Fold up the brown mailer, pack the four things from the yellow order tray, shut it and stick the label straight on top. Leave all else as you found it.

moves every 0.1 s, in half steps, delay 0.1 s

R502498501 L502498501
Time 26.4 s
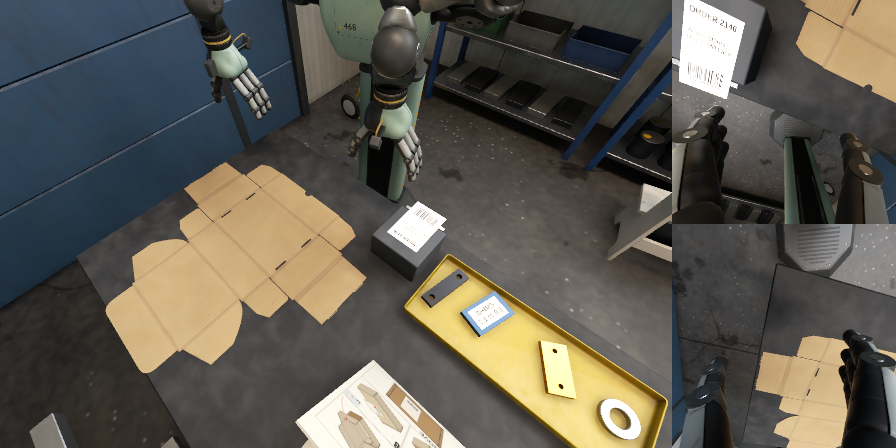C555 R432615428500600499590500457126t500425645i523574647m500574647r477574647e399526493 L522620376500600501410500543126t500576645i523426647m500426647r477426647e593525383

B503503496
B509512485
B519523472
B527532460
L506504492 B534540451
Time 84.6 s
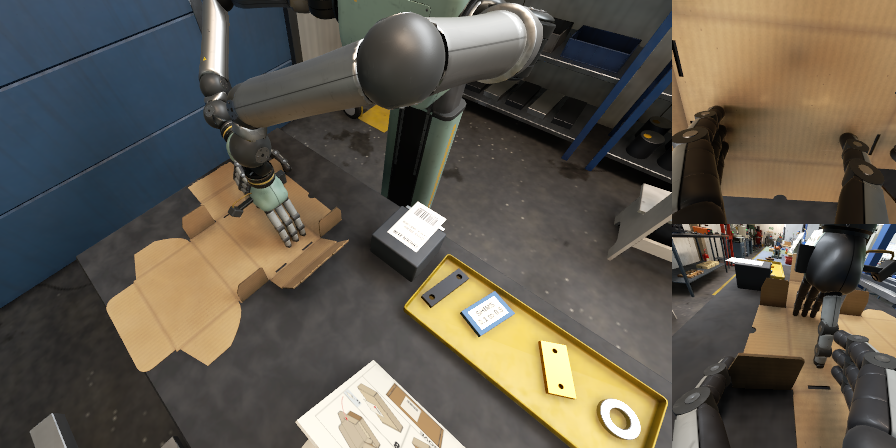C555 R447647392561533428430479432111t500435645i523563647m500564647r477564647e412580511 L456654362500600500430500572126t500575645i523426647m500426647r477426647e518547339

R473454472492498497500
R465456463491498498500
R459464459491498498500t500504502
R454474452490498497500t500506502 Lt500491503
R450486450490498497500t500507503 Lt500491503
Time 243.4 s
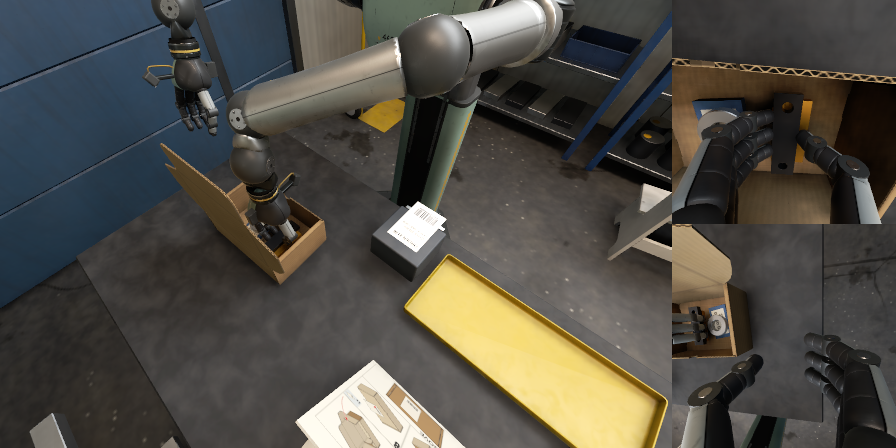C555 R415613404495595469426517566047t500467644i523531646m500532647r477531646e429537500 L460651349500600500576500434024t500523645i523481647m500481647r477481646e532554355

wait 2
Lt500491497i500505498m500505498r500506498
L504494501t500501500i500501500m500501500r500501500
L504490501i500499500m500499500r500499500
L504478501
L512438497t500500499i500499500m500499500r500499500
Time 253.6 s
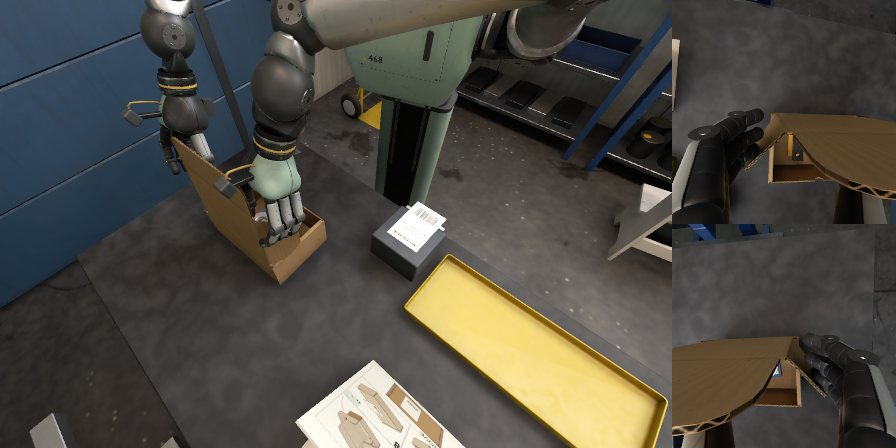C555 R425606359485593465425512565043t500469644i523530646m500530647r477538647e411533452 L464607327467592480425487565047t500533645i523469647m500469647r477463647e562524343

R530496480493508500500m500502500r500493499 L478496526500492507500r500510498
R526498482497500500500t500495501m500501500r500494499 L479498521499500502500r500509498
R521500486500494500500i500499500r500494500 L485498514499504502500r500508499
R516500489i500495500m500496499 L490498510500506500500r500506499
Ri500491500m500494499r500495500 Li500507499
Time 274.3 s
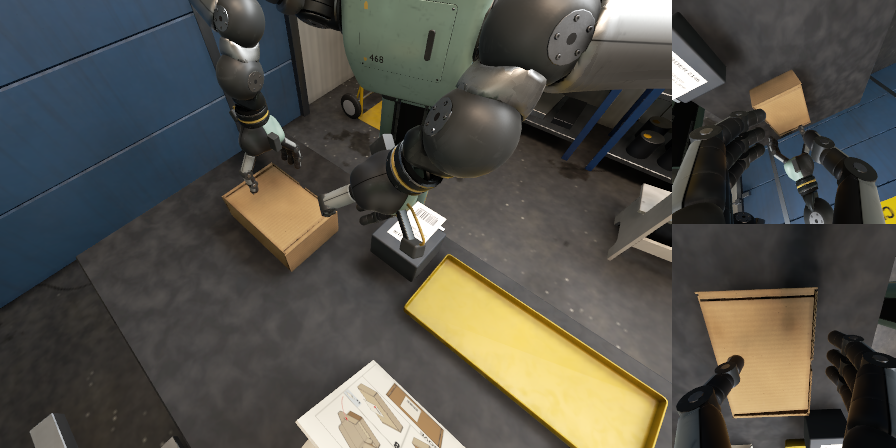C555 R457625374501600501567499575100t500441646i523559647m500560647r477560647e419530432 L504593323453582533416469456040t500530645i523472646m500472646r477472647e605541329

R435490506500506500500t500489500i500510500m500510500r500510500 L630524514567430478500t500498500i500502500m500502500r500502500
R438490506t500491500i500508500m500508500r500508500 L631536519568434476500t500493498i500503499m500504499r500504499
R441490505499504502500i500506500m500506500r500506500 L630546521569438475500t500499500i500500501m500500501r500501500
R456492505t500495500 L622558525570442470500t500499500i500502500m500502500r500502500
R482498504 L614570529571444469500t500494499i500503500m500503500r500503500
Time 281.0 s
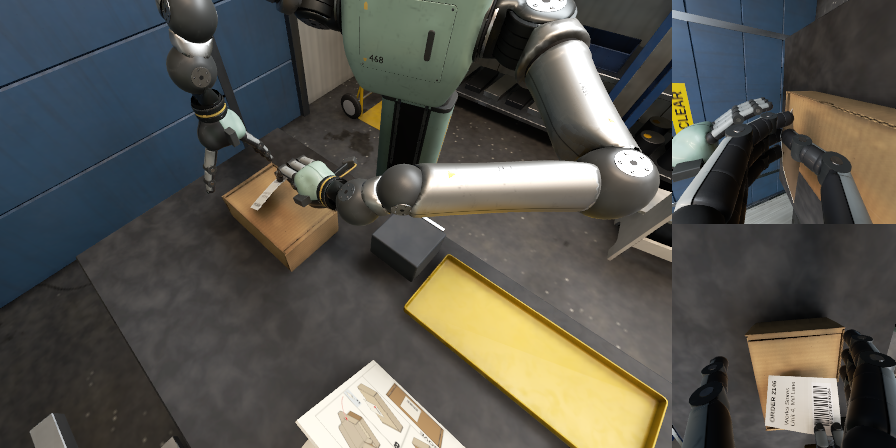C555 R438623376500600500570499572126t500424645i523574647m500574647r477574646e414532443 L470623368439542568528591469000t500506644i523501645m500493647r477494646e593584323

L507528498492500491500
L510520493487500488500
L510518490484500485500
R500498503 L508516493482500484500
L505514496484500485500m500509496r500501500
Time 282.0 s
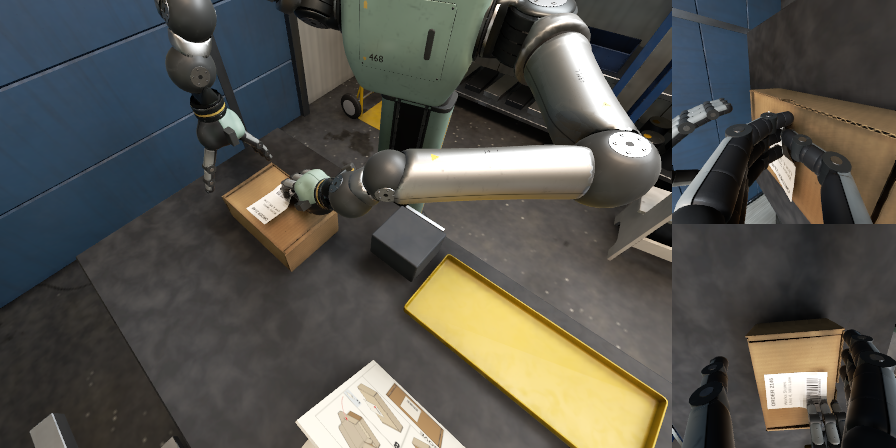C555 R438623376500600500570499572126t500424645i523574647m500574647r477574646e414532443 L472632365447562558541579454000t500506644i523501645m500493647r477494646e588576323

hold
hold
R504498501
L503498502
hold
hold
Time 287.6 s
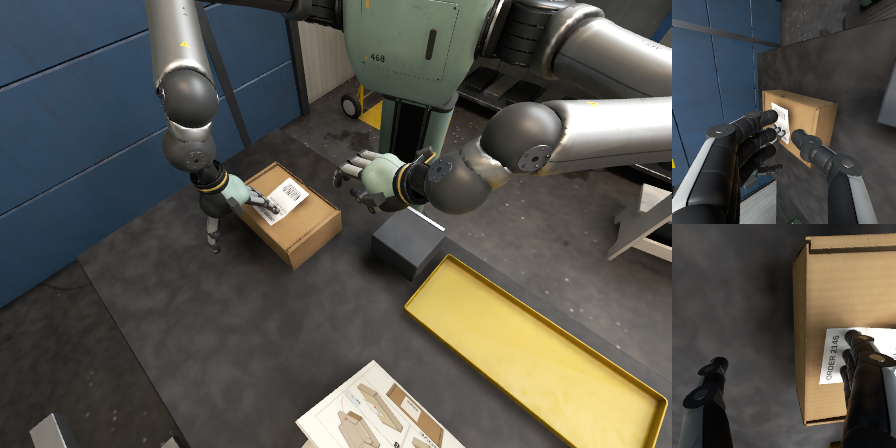C555 R443636345505600504569493572126t500424645i523575646m500575646r477575647e427540411 L504607347447562558541579454016t500518645i523484647m500484646r477484646e617563327

R488522499i500483505
Rr500484504
hold
R488518499490500513500 Lt500502500i500498500m500498500r500498500
R494500498484500518500m500484505 Lt500506500i500494500m500495500r500494500
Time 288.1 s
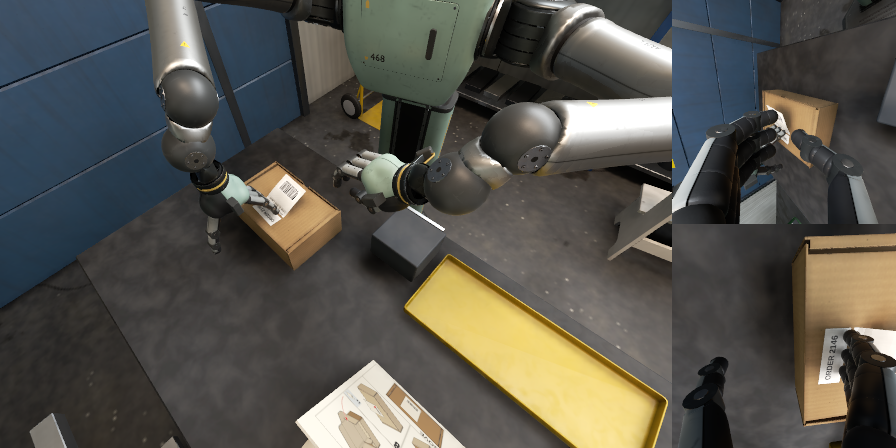C555 R443636345505600504569493572126t500424645i523574646m500574647r477574646e427540411 L504607347447562558541579454016t500518645i523484647m500484646r477484646e617563327

R497482498475500526500e490472530 Lt500509500i500491500m500491500r500491500
R502470504463500535500e490460540 Lt500511500i500489500m500489500r500489500
R506468512458500539500i500491503m500491503r500491503 Lt500512500i500489500m500489500r500489500
R508480513465500533500i500495502m500494502r500495502 Lt500512500i500488500m500489500r500489500
R509498514476500522500i500500501m500498500r500502500 Lt500512500i500488500m500489500r500488500
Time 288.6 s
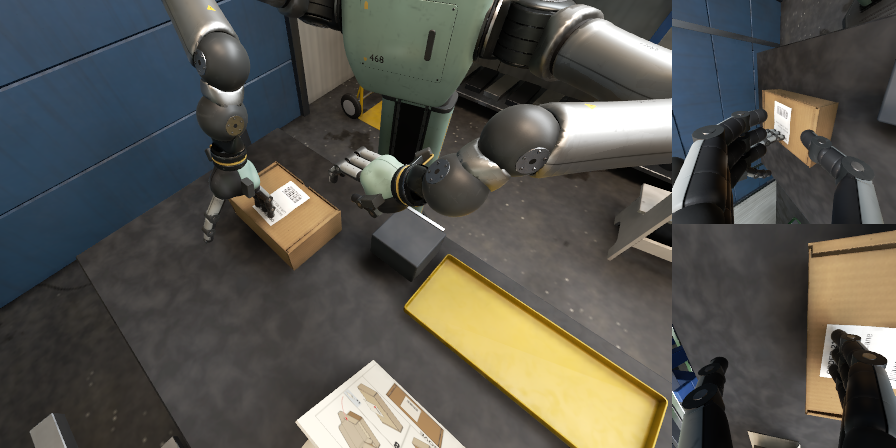C555 R444629345482597481567526570121t500424645i523561651m500564650r477561650e425533419 L503607347447562558541579454042t500530645i523471647m500471646r477471646e617563327

R516506522486500512500i500505499m500501500r500509498 Lt500512500i500488500m500488500r500488500
R523512530i500509497m500504498r500511496 Lt500513500i500488500m500488500r500488500
R529512535i500515496m500508498r500512496 Lt500511500i500490500m500490500r500490500
R533512540i500517494m500511496r500513495
R531512541i500517493m500510496r500514495
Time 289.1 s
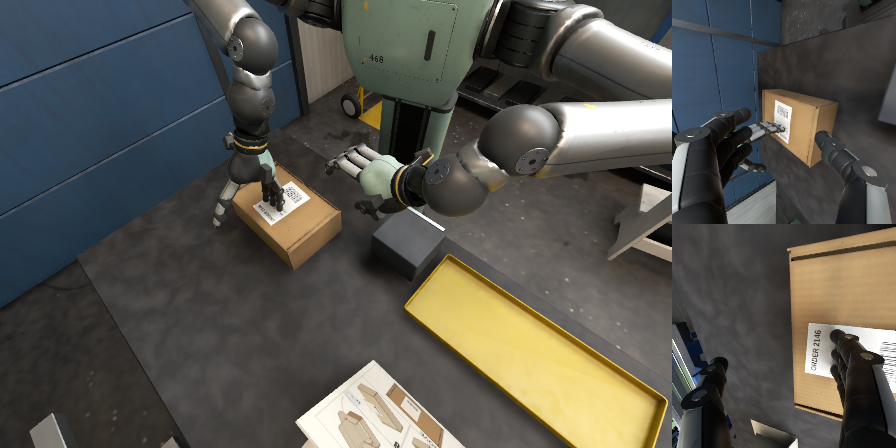C555 R448628350476594474565535567121t500424645i523561651m500564650r477564650e425530421 L503607347447562558541579454072t500545645i523455647m500456647r477455646e617563327

R531512541499500504500i500516493m500510496r500514495
R529510537i500515494m500509497r500508497e513492490 Lm500499500
R527508533i500505499m500510497r500499501e510492493
R517508523i500497502m500511497r500495502e505498494
Ri500494503m500512496e502502494
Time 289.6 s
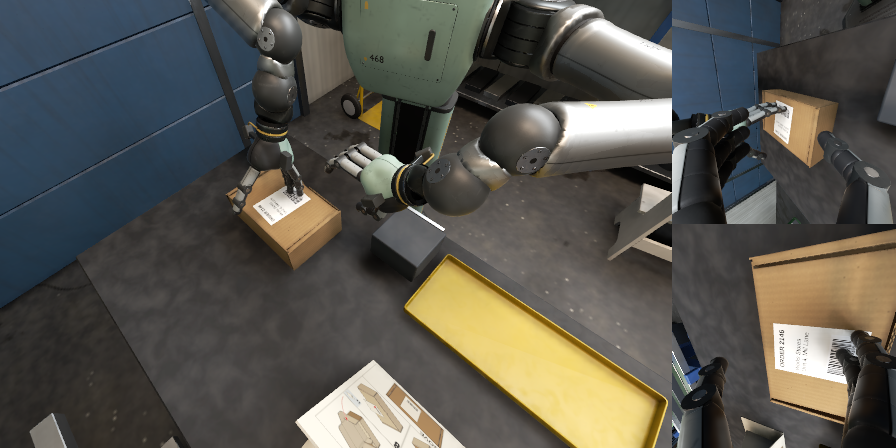C555 R457628359475593474565536567126t500424644i523580644m500569648r477578645e427528421 L504607347447562558541579454079t500549645i523452647m500453647r477452646e618563327

Rm500511496
Rm500510496
hold
Rm500509495
Ri500499500 L502498504
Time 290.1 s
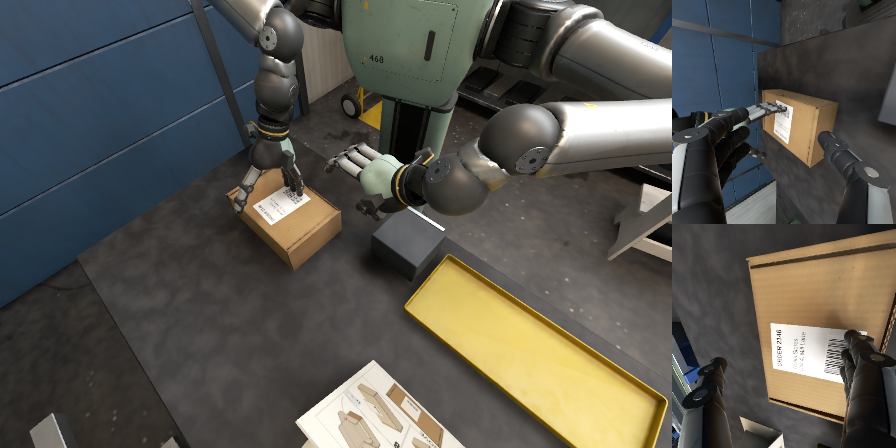C555 R457628359475594475565535567126t500424644i523575646m500574647r477575646e427527421 L503607347447562558541579454079t500549645i523452647m500452647r477452646e618563327

L504498505
Rm500498501
Rm500494503
Rm500494503
Rm500496502
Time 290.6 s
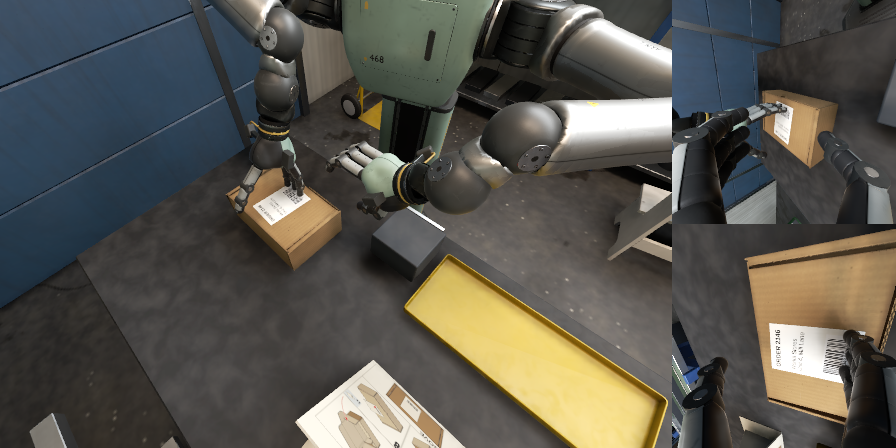C555 R458628359476594475565535567126t500424644i523574646m500577645r477574647e427528421 L504607347447562558541579454079t500549645i523452647m500452647r477452646e618563327

R494490508
R485458519500500500500
R473432532502500497500
R458432549506500495500e472476579
R447446560510500493500e478472589
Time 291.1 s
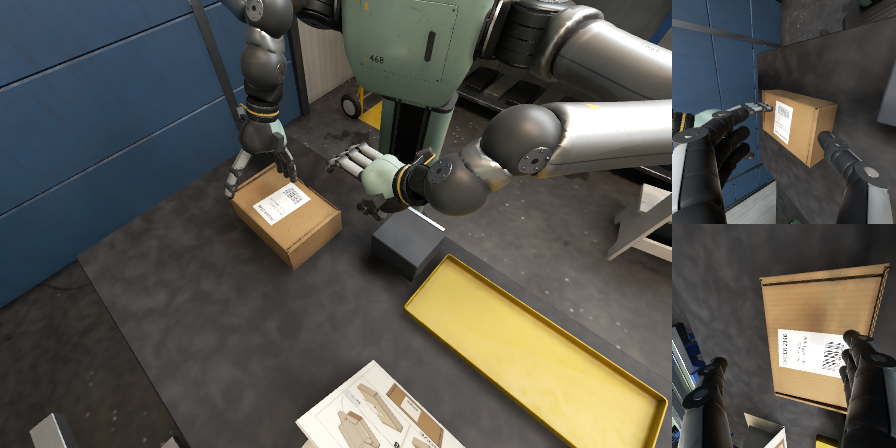C555 R453619364477594476566533568126t500424644i523574646m500574646r477574647e424525429 L504607347447562558541579454079t500549645i523452647m500452647r477452646e618563327

R441452568513500490500e476482597
R441456568512500487500e473502592
R438454568514502488500e473512588
R449462557512502491500e483512562
R478482529
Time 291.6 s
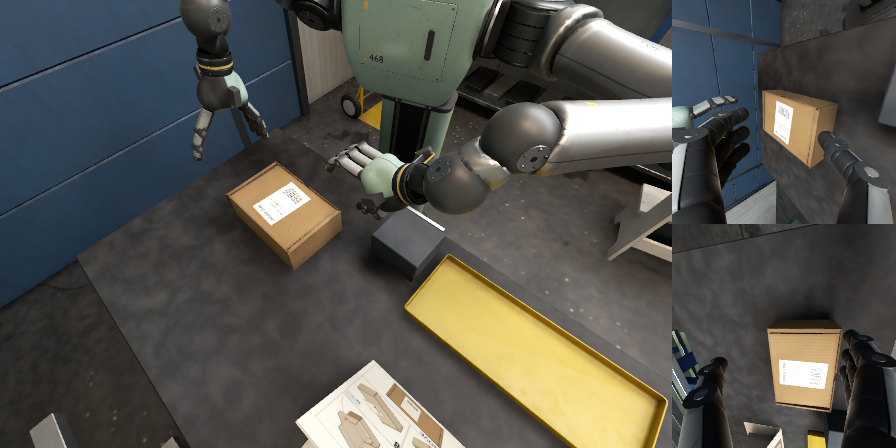C555 R439607381487598486568519571126t500424644i523574646m500574646r477574647e417522456 L504607347447562558541579454079t500549645i523452647m500452647r477452646e618563327

hold
R503500500
hold
R502500501500500500500
hold
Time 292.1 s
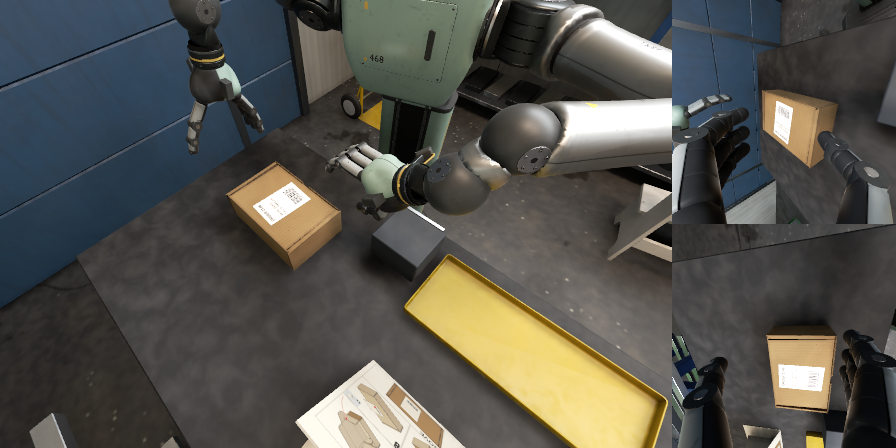C555 R436605384488599488569517571126t500424644i523574646m500574646r477574647e416523460 L504607347447562558541579454079t500549645i523452647m500452647r477452646e618563327

R500500503
hold
hold
hold
R500498503
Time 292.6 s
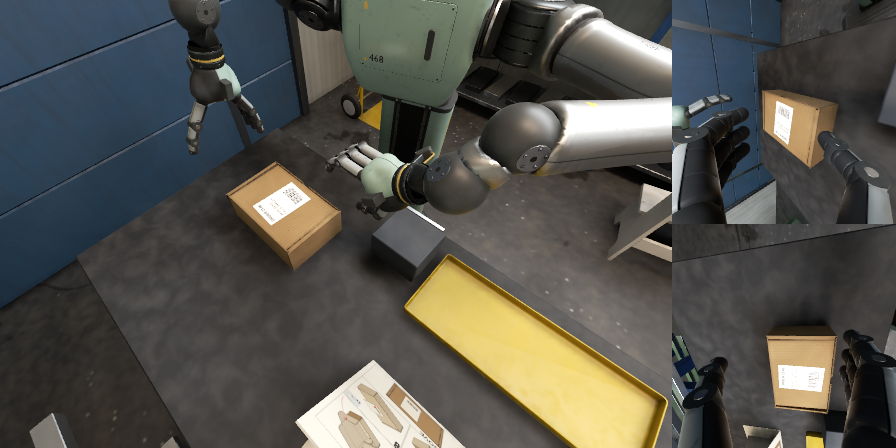C555 R436605384488599488569516571126t500424644i523574646m500574646r477574647e416523460 L504607347447562558541579454079t500549645i523452647m500452647r477452646e618563327

hold
hold
hold
hold
hold
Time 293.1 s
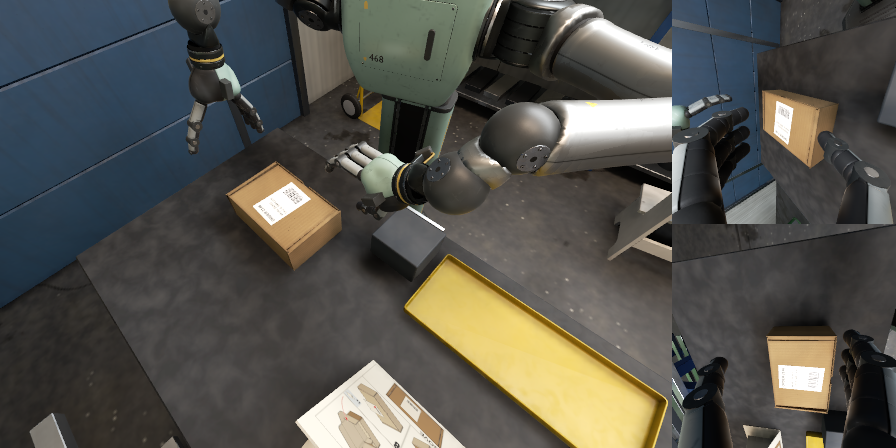C555 R436605384488599488569516571126t500424644i523574646m500574646r477574647e416523460 L504607347447562558541579454079t500549645i523452647m500452647r477452646e618563327

done
